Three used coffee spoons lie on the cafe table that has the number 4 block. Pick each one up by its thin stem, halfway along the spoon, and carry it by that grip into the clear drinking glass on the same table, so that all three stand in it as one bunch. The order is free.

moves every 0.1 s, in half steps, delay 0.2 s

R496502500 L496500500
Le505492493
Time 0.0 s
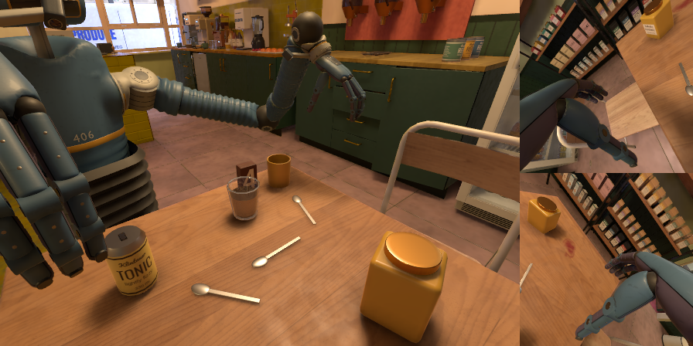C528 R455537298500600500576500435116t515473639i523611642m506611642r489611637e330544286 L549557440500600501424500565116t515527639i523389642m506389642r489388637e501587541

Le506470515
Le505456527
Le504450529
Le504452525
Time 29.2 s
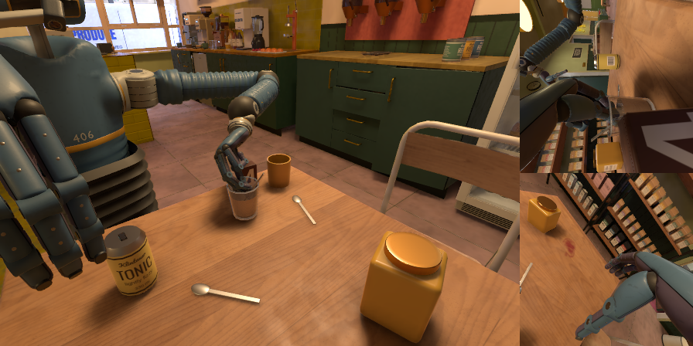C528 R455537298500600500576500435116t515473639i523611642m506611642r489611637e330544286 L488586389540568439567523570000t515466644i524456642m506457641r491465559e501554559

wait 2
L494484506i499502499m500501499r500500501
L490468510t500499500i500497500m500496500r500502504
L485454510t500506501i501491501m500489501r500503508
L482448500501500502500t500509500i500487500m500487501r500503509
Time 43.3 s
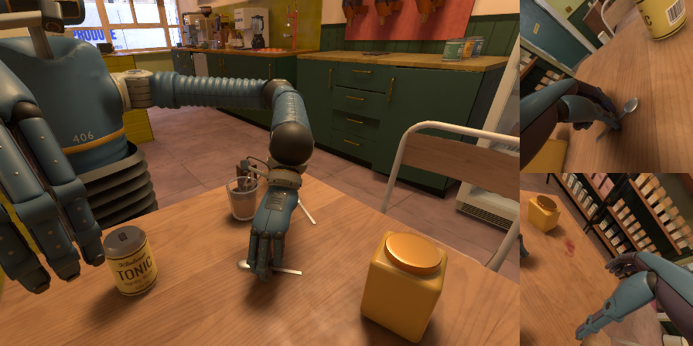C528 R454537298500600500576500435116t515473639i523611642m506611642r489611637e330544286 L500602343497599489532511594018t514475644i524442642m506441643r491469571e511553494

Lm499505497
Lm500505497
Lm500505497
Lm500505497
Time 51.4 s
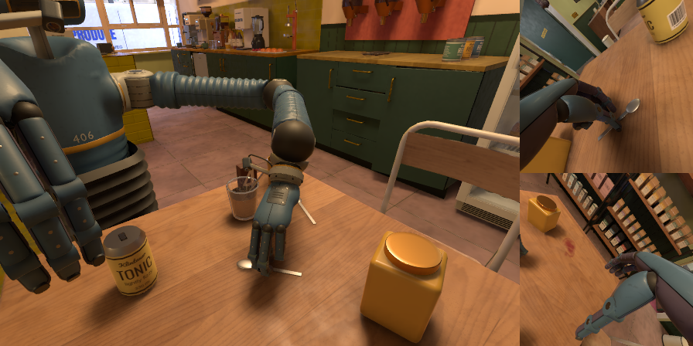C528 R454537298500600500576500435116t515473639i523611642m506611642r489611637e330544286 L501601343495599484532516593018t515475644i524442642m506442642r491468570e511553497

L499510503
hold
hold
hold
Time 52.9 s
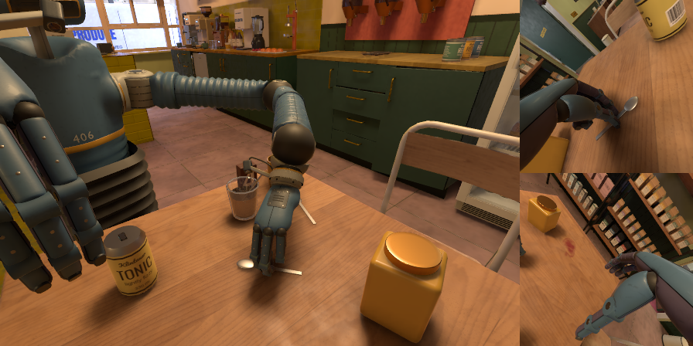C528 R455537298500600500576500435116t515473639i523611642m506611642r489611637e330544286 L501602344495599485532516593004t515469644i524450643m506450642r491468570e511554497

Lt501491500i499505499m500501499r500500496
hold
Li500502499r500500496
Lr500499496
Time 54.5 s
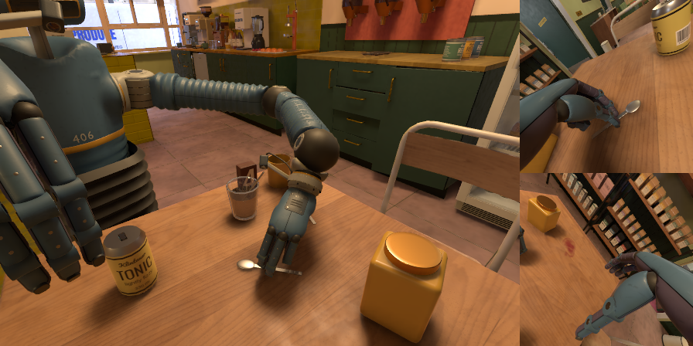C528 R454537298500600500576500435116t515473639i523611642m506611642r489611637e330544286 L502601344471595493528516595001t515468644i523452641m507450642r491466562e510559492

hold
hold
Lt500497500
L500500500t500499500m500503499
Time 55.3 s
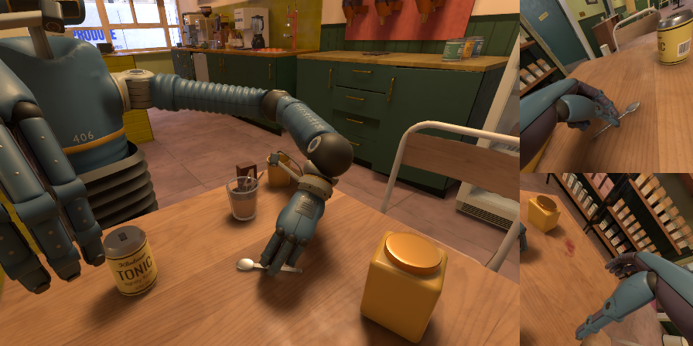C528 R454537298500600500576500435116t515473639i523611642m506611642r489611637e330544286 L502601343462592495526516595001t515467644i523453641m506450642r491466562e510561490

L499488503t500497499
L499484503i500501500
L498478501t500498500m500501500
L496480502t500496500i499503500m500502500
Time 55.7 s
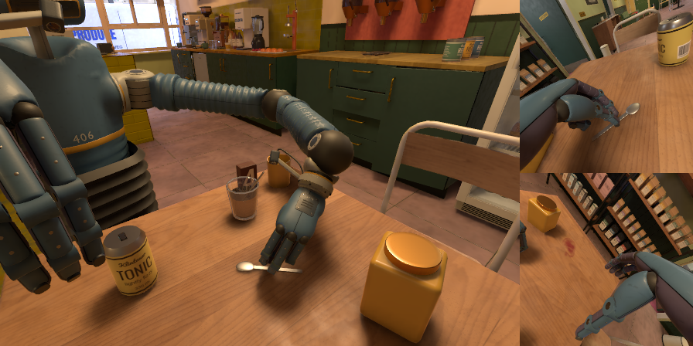C528 R454537298500600500576500435116t515473639i523611642m506611642r489611637e330544286 L502599344462592495526516595000t515465644i524452641m506452641r491467563e510560490

Lt500495500i499503500m500503500r500499499e495504469
Li499504499m500502499r500499498
Lt500495500m500502499r500499498
L497500504t499505500i500499500m500499500r500499498
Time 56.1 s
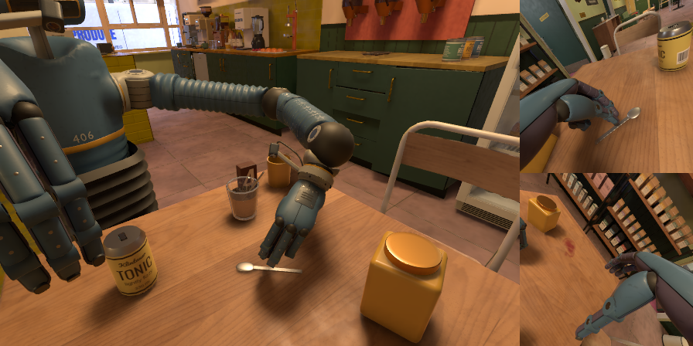C528 R454537298500600500576500435116t515473639i523611642m506611642r489611637e330544286 L502596344462592495526516595000t515464644i523453642m506453642r491467563e510558490

Lt499507500i499500499m500499499
Lt499507500
Lt499505500i499501499m500500499
Lt499505500i500502499
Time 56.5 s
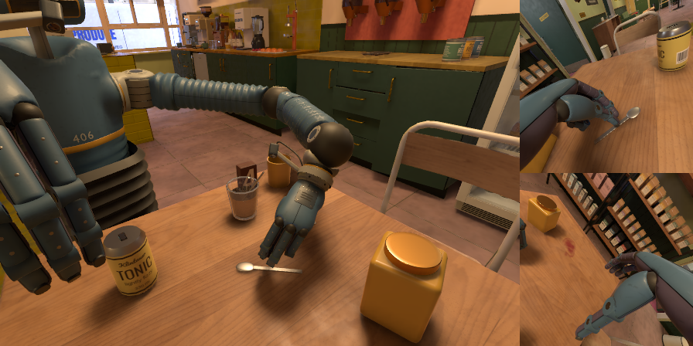C528 R455537298500600500576500435116t515473639i523611642m506611642r489611637e330544286 L502596344462592495526516595000t514467644i523453642m506453641r491465561e510558491

Lt499505500
Lt499505500i500501499
Lt499505500
Li499501499
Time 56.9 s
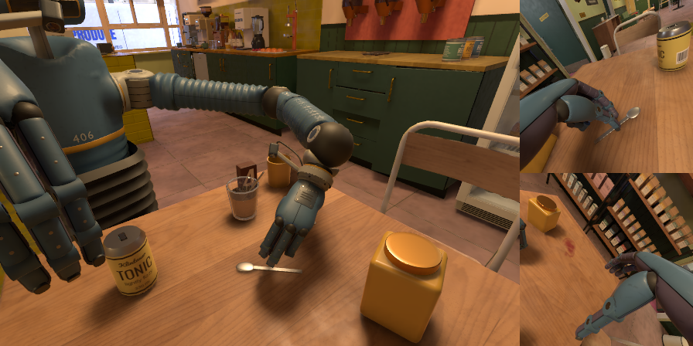C528 R454537298500600500576500435116t515473639i523611642m506611642r489611637e330544286 L502596344462592495526516595005t513474644i522455640m506453640r491465560e510558491

Lt500502500
Li500501499
Li500501499
hold
L498500501i500501499
L495502498502502490500
L491506496505504475500i500501499
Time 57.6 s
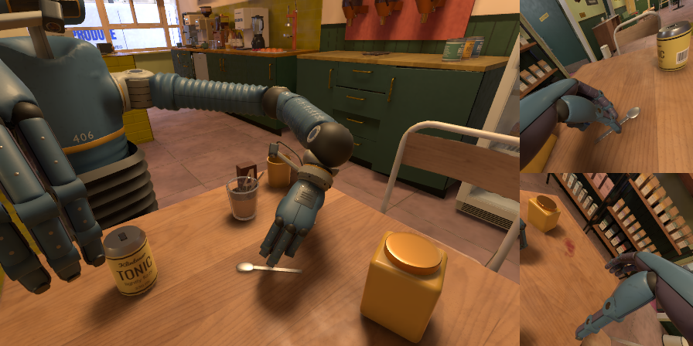C528 R454537298500600500576500435116t515473639i523611642m506611642r489611637e330544286 L502596344462592495526516595008t513478644i522457638m506453640r491465560e510558491

R496500502 L487506493506506465500
L487508493505506463500
L487508493505506463500i500501499
L488508495505506463500e493470456
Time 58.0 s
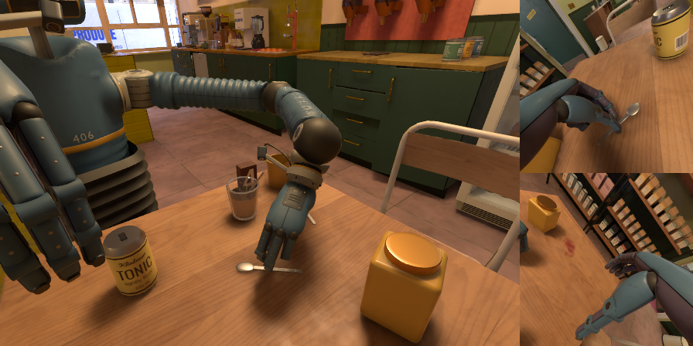C528 R454537298500600500576500435116t515473639i523611642m506611642r489611637e330544286 L501597343479598500532507595007t513478644i522458637m506453640r491465560e510553489

L491506496504504473500
hold
hold
hold
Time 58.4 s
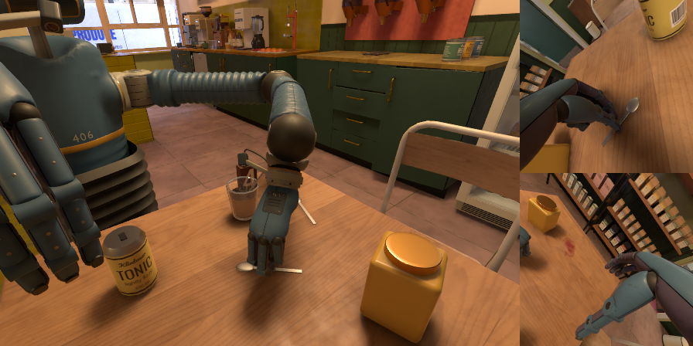C528 R454537298500600500576500435116t515473639i523611642m506611642r489611637e330544286 L500599341501600503535497594007t513478644i522459636m506453640r491465560e510544486

R500498504 Li500497502
Li500496502
hold
Li500497501
Li500497501
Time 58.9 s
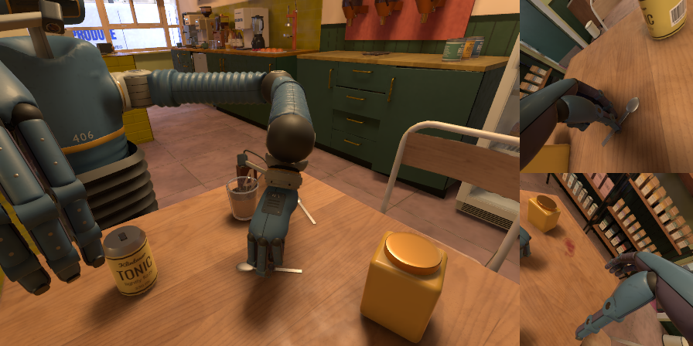C528 R454537298500600500576500435116t515473639i523611642m506611642r489611637e330544286 L500599341501600503535497594008t513478644i522456638m506453640r491465560e510544485

Li500497501
R499498503 Li500497501
Li500497501
Li500497501
Li500497501
Li501497501
Li501497501
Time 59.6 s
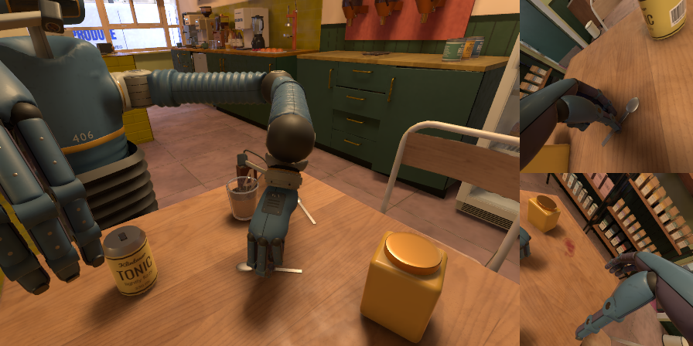C528 R454537298500600500576500435116t515473639i523611642m506611642r489611637e330544286 L500599341501600503535497594012t513478644i522449640m506453640r491465560e510544485

L499500503i501495501
L500506504495498503500
L498510505492496506500i500496501
L501514506489496508500i500497501
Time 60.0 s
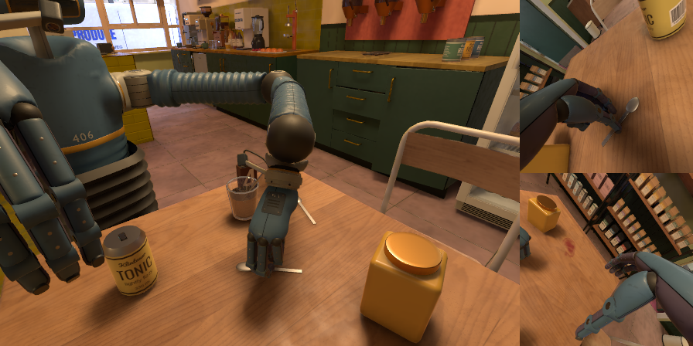C528 R454537298500600500576500435116t515473639i523611642m506611642r489611637e330544286 L500599341501600503535497594014t513478644i523444641m506453640r491465560e510544485

L501514506490496507500
L501514506494498506500
L496510502
Lt500501500
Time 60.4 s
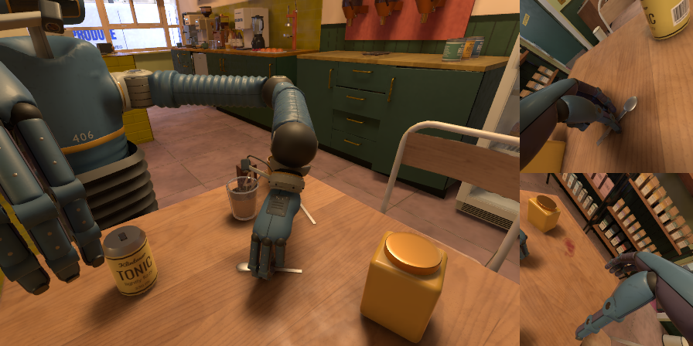C528 R454537298500600500576500435116t515473639i523611642m506611642r489611637e330544286 L501602342495600496532505595016t513478644i523441643m506453640r491465560e510549490

L498512501
Lt500502500
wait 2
Lt501500500
hold
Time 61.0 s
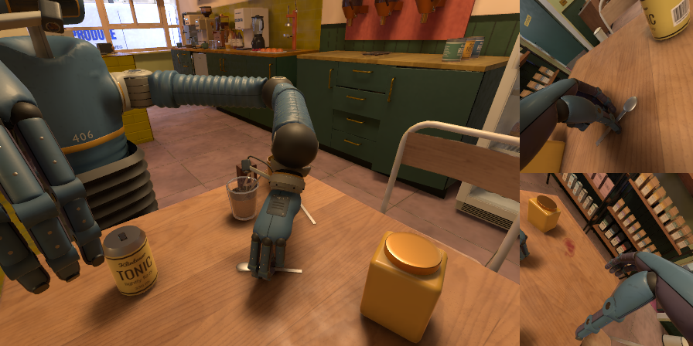C528 R454537298500600500576500435116t515473639i523611642m506611642r489611637e330544286 L500602342495600495532506594016t512478644i523441643m506453640r491465560e510550490

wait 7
L496508502
L496504502
hold
hold
hold
hold
hold
Lt502490500
hold
hold
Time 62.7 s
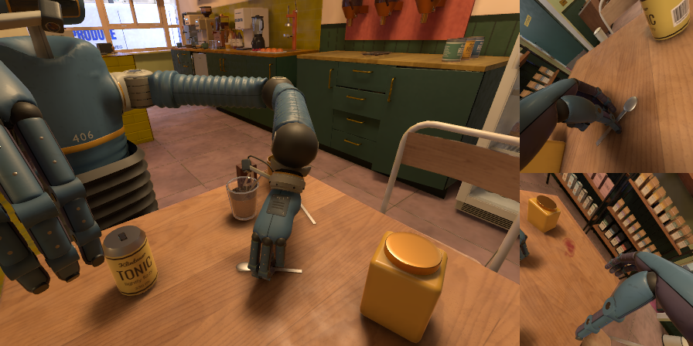C528 R454537298500600500576500435116t515473639i523611642m506611642r489611637e330544286 L501602342495600495532506594016t513478644i523441643m506453640r491465560e510550490

L496504500
hold
hold
hold
hold
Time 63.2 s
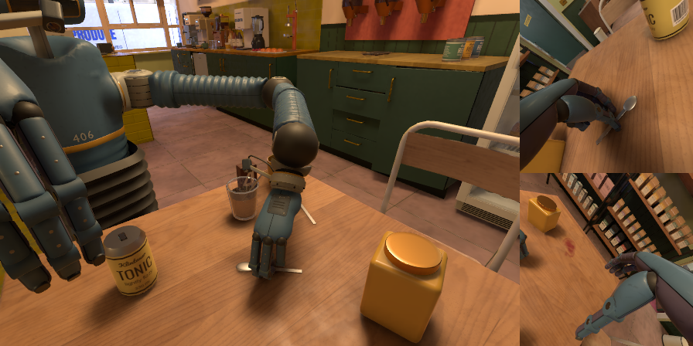C528 R454537298500600500576500435116t515473639i523611642m506611642r489611637e330544286 L501602342495600496532506594012t513474644i523441643m506453640r491465560e510550490

hold
Lt501493500
L496504502t501492500
hold
L496504502m500501500
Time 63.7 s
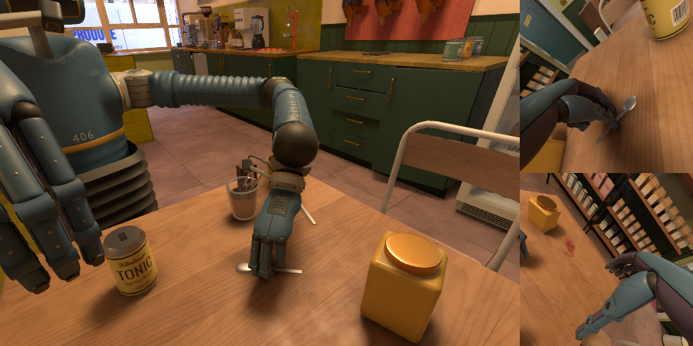C528 R454537298500600500576500435116t515473639i523611642m506611642r489611637e330544286 L501602342495600495532506594011t513473644i523441643m506453640r491465560e510550490

L496504502t502492500
Lt502492499m500502499
L496504502t502492499m500503498
Lt501492499m499504498
Lm499506497
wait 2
L498508501
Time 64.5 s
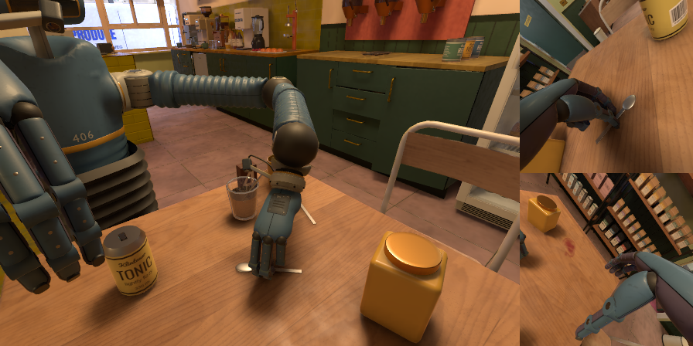C528 R454537298500600500576500435116t515473639i523611642m506611642r489611637e330544286 L501602343495600495532506594008t514469644i523441643m505452641r491465560e511550491

L498512501
Lm501506498
hold
L498506501
L496500502
L496496502
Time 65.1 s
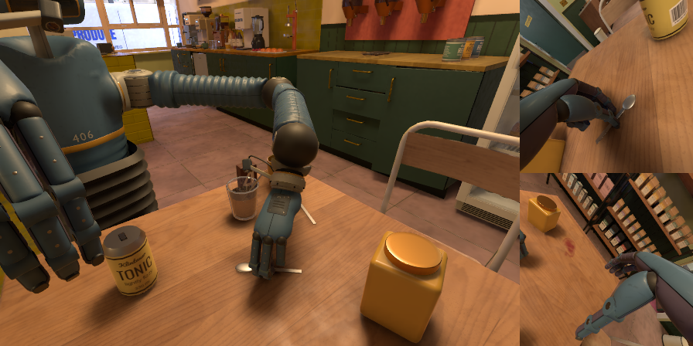C528 R454537298500600500576500435116t515473639i523611642m506611642r489611637e330544286 L501602343495600495532506594008t514469644i523441643m506452641r491465560e510550491

L496494502
L496488502t500494499m499503498e497506472
L498482501m499505497
L498474501m499507496
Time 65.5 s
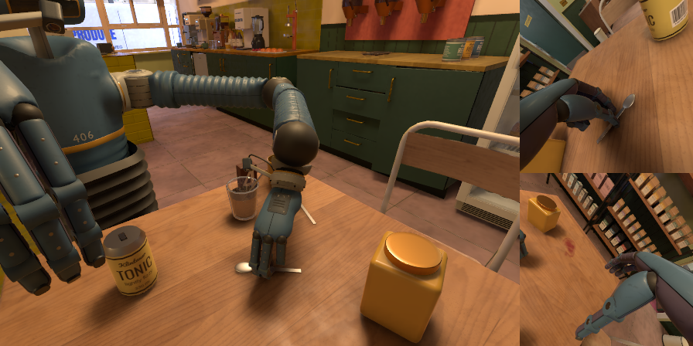C528 R454537298500600500576500435116t515473639i523611642m506611642r489611637e330544286 L501601343495600495532506594007t515467644i523441643m507451642r491465560e511550491

L498470501m499507496
L499480503
hold
hold
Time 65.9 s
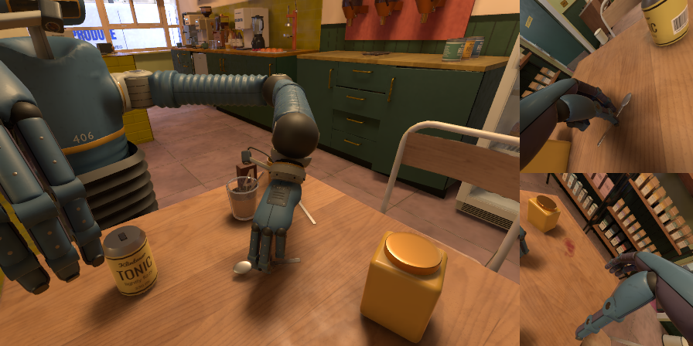C528 R454537298500600500576500435116t515473639i523611642m506611642r489611637e330544286 L501597342495600495532506594005t515465643i523441643m506450642r491465560e511547491

hold
L496480509498500496500
L491460518498504492500
L489444531495508482500e500482504
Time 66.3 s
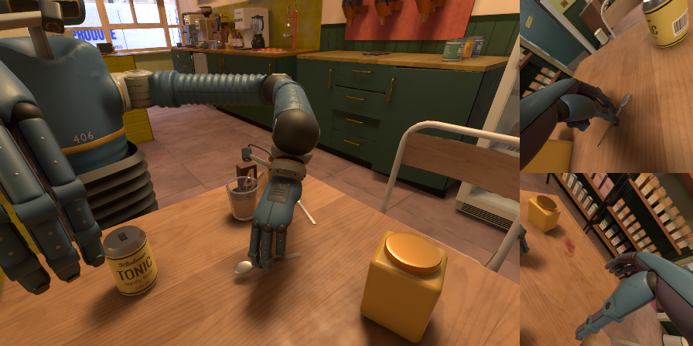C528 R454537298500600500576500435116t515473639i523611642m506611642r489611637e330544286 L501596343495600495532506594004t515465643i523441643m505450642r491465560e511547491

L488442541491514475500e501476520
L486442546491516471500
L487450548491516471500
L486456546491516471500
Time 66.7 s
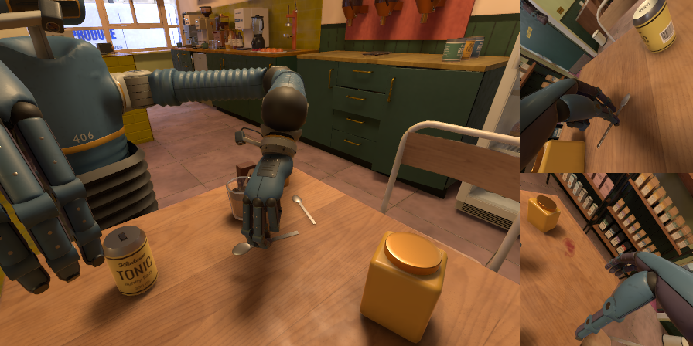C528 R454537298500600500576500435116t515473639i523611642m506611642r489611637e330544286 L500586348506599491539506592004t515465643i523441643m505450642r491465560e511540497

L486460546491516471500
L485462549491516471500
L485464549491516471500
L486468550491516471500e498496535
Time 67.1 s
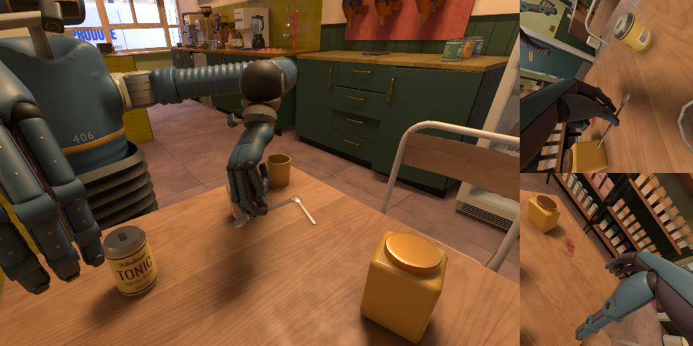C528 R454537298500600500576500435116t515473639i523611642m506611642r489611637e330544286 L498576357527595483550502587004t515465643i523441643m505450642r491465560e511535508

L485470553491516471500e496494536
L484470556491516471500
L484474556491516471500
L486478559491516471500
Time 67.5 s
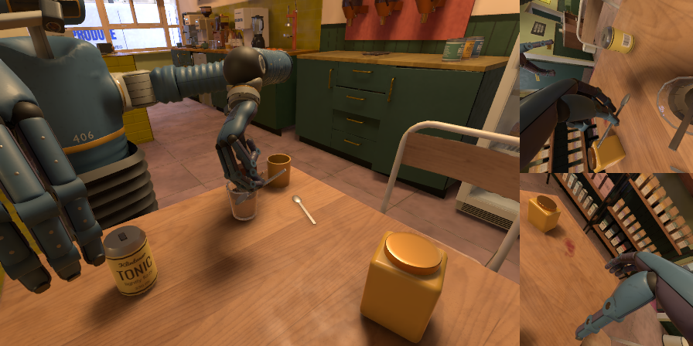C528 R454537298500600500576500435116t515473639i523611642m506611642r489611637e330544286 L496568367544585472560495580004t515465643i523441643m505450642r491465560e510532521

L485482565491516471500
L483490570491516471500
L484498572492514472500e486514567
L487514557495510482500
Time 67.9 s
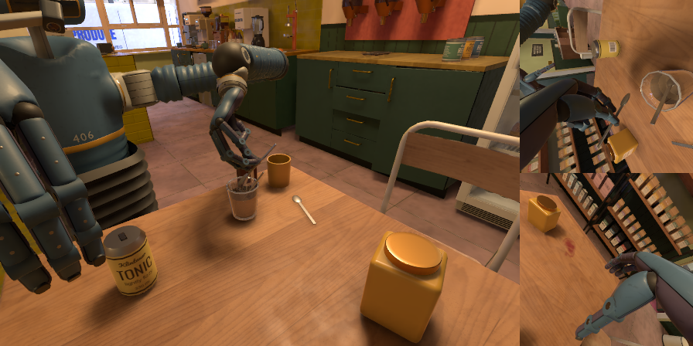C528 R455537298500600500576500435116t515473639i523611642m506611642r489611637e330544286 L494562379558571460567487573004t515465643i523441643m505450642r491465560e508532535

L490522537498504492500
L493520517499502498500
hold
hold
